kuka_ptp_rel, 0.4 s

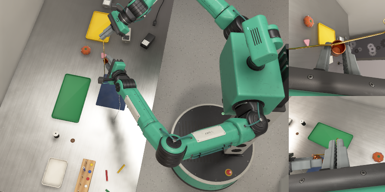R joints 109 45 -91 102 -107 56 41, 719 -147 339, 72 34 -60, 42 -91 0, 3. L joints 107 25 -113 95 -98 4 85, 695 -82 242, 44 -84 -33, -29 -48 83, 22. Torso joints 598. Camera 615 834 1686, -6 -45 -89, -100 -1 7

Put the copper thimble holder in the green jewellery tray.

R: PTP_REL {A1 -2.42, A2 2.25, A3 -1.52, A4 1.10, A5 -3.17, A6 -1.90, A7 0.87}
R: GRIP(6.0)
L: PTP_REL {A1 5.28, A2 -3.30, A3 -3.35, A4 0.05, A5 -0.59, A6 8.77, A7 -6.91}
L: GRIP(15.8)
